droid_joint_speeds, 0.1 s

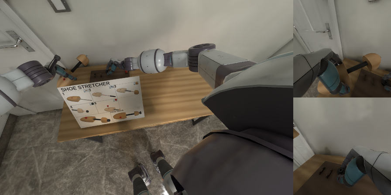R joints 66 37 -84 76 18 -13 110, 817 -77 27, 16 71 -68, 98 -21 1, 14, tips 22 34 153, 23 83 154, 9 54 82. L joints 93 49 -101 105 32 -56 113, 761 157 192, 17 -35 -92, -91 -42 -1, 73, tips 21 -10 154, 31 -102 155, 6 -105 154. Torso joints 532. Base. Camera 129 -32 749, 39 -23 -89, -51 -86 0

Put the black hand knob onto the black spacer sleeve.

[0.16, 0.11, -0.08, 0.24, 0.13, -0.19, -0.04, 1.00, 0.000, 0.000, 0.000, 0.000, 0.000, 0.000, 0.000, 0.006, -0.010, 0.00, -0.01, 0.00, 0.01, -0.01, -0.02, 0.01, 0.51, 0.000, 0.000, 0.000, 0.000, 0.000, 0.000, 0.000, 0.000, 0.000, 0.001, 0.000, 0.000, 0.00]
